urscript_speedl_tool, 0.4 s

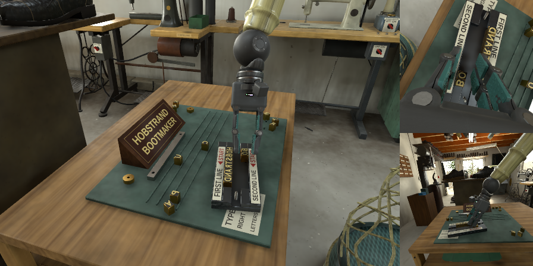R 108 356 551, -6 87 -50, -99 0 13, 29. Base. Camera 432, 0 50 86, 100 0 0

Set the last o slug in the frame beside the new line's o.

speedl(in_tool([-0.029, 0.075, -0.112, 0.13, 0.00, -0.24]), a=5)
rq_move(188)
set_base([0.000, 0.000, 0.000])
